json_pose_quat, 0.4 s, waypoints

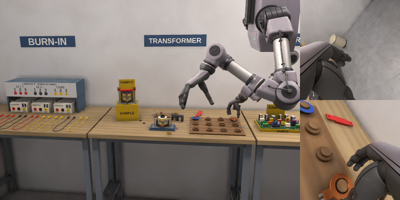R 89 -444 45, 0 1 -100, 58 -82 0, 73, tips 15 3 125, 24 91 126, 5 91 125, -11 40 66, -27 37 59. L 361 395 351, -16 28 -95, -99 -2 16, 96, tips 15 12 123, 26 -105 124, 5 -106 125, -16 -106 122, -40 -102 103. Base. Camera 388 1583 686, 14 -96 -26, -99 -14 -2
{"right": {"position": [0.089, -0.444, 0.045], "rotation": [0.003, -0.953, -0.303, 0.000], "gripper": 0.073, "thumb": [0.015, 0.003, 0.125], "index": [0.024, 0.091, 0.126], "middle": [0.005, 0.091, 0.125], "ring": [-0.011, 0.040, 0.066], "little": [-0.027, 0.037, 0.059]}, "left": {"position": [0.361, 0.395, 0.351], "rotation": [0.042, -0.696, 0.699, 0.159], "gripper": 0.096, "thumb": [0.015, 0.012, 0.123], "index": [0.026, -0.105, 0.124], "middle": [0.005, -0.106, 0.125], "ring": [-0.016, -0.106, 0.122], "little": [-0.040, -0.102, 0.103]}, "base": [0.000, 0.000, 0.000]}

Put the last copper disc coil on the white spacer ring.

{"right": {"position": [0.088, -0.444, 0.025], "rotation": [-0.003, -0.954, -0.301, -0.001], "gripper": 0.054, "thumb": [0.015, 0.013, 0.125], "index": [0.023, 0.080, 0.126], "middle": [0.005, 0.079, 0.125], "little": [-0.027, 0.038, 0.058]}, "left": {"position": [0.361, 0.395, 0.352]}}
